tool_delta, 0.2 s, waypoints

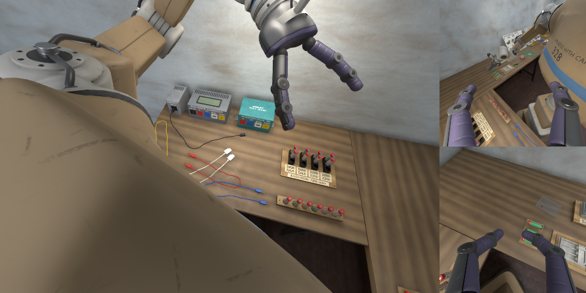R 557 494 -80, 64 77 7, 11 0 -99, 31, tips 0 -24 146, 0 24 146. L 157 181 190, 47 43 -77, -85 0 -52, 126, tips 0 75 146, 0 -74 147. Base. Head 49 59. Camera 1512, 0 86 51, 100 0 0

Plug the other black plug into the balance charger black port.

R500500500500500500501t500501499i500500500 L486498498504500498487t500488500i500512500 B500500500 E500500
